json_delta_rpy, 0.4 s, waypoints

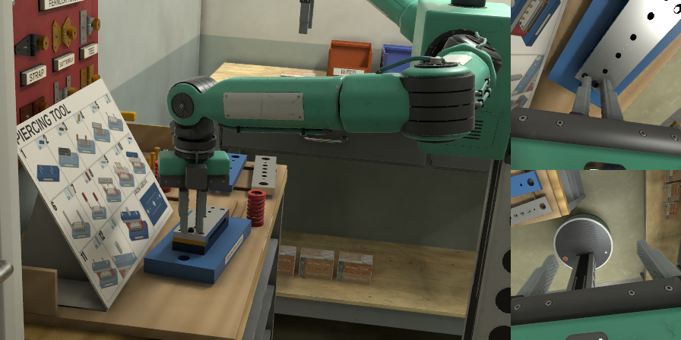R 409 -201 341, 0 0 -100, 0 -100 0, 110. L 507 549 94, 0 -1 -100, -94 -35 1, 14. Base. Camera 253 1670 566, 13 -94 -31, -99 -16 6

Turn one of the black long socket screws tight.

{"right": {"position": {"x": -0.1, "y": -0.2, "z": 0.0}}, "left": {"position": {"x": 1.1, "y": -0.7, "z": 0.4}, "rotation": {"roll": 0.2, "pitch": 0.2, "yaw": 21.5}}}
